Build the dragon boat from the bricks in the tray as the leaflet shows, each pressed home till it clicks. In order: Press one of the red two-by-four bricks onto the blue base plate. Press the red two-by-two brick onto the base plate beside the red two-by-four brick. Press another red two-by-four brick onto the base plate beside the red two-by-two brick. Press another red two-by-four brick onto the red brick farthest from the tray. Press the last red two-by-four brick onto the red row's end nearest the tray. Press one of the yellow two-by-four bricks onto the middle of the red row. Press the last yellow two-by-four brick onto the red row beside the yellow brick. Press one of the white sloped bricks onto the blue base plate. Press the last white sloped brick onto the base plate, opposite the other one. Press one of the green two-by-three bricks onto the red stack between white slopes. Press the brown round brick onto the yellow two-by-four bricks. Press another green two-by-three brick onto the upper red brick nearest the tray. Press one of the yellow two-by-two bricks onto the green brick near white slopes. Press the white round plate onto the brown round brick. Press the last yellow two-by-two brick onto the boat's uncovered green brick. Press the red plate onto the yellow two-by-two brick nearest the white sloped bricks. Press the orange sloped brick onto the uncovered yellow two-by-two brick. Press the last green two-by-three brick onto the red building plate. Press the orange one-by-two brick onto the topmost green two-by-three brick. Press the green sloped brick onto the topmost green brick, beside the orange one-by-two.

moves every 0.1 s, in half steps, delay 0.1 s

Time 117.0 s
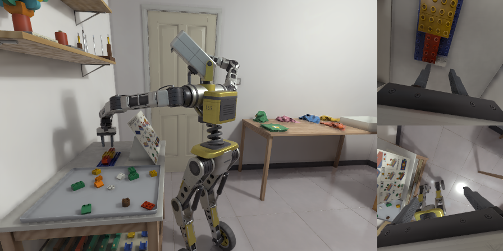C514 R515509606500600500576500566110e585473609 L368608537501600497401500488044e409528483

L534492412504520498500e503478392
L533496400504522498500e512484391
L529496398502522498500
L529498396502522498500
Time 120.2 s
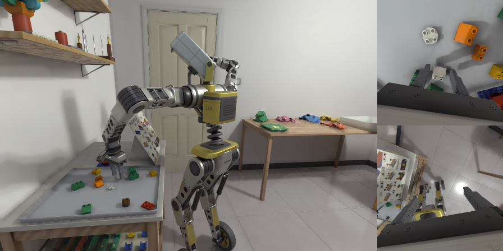C514 R515509606500600500576500566110e585473609 L414618456505600507416500555048e449516414

hold
L500502500
L500500500500500500460
L500500500500500500460
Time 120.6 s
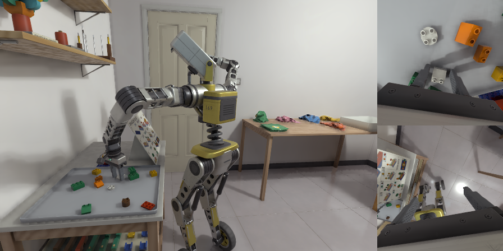C514 R515509606500600500576500566110e585473609 L414620456505600507416500554039e449516414

L500500500500500500460
hold
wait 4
L496490504
L485476511500502500500
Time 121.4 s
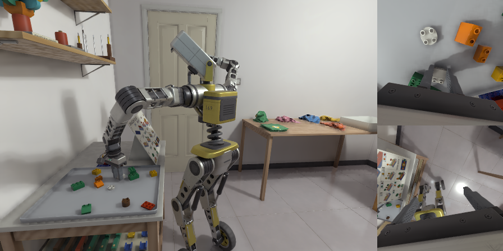C514 R515509606500600500576500566110e585473609 L414620456505600507416500554030e449516414

L464462526500510500500
L447456540500522500500
L438456558500540500500
L439460570500556500500
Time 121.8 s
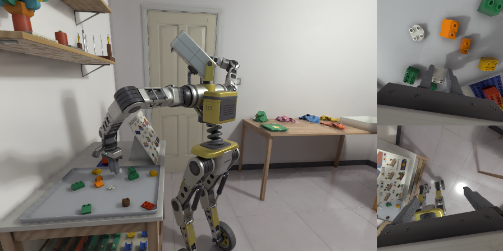C514 R515509606500600500576500566110e585473609 L405611463506600507423500564030e443517418

L449466577500564500500
L459474577500566500500
L467482576500568500500
L473488574500568500500
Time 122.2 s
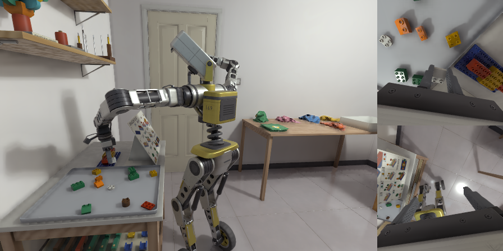C514 R515509606500600500576500566110e585473609 L395605479508600503462500592030e430519428

L477492573502566502500
L477494571502566502500
L479498571500568500500
L481502571500568500500e457506565
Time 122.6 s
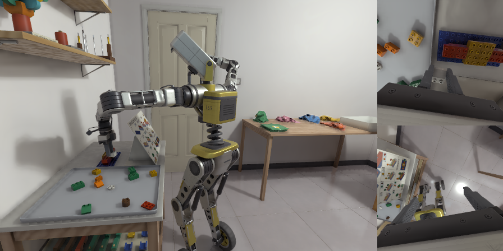C514 R515509606500600500576500566110e585473609 L390603495508600499511500599030e420522440

L481506571500566500500e463502568
L481504573500566502500
L485506573500568500500
L487504577500568500500
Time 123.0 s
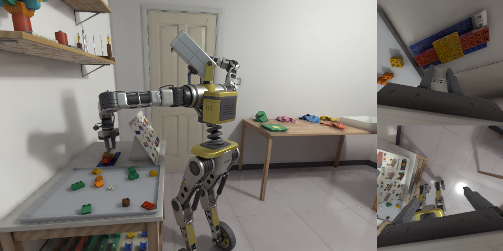C514 R515509606500600500576500566110e585473609 L386604510507600494558500581030e413523456

L488500581500568500500
L492498584502566500500
L494498586502562500500
L496502582500554502500
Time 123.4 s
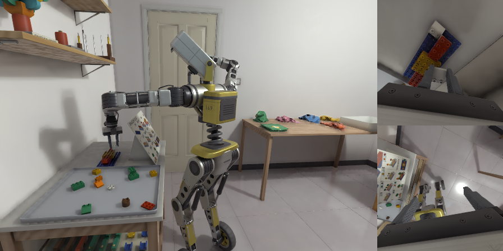C514 R515509606500600500576500566110e585473609 L383604528504600492590500543030e409525473

L499518568500542502500
L501538550500528500500
L500550530500516500500
L499552516502508500500e504518530
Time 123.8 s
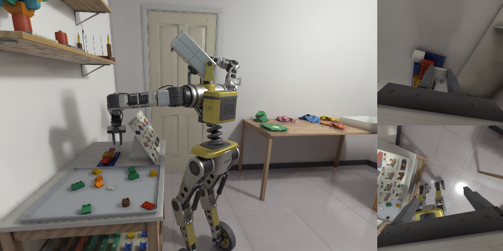C514 R515509606500600500576500566110e585473609 L383609542502600491599500517030e409530486

L500538506
L498520502
L500508500
hold
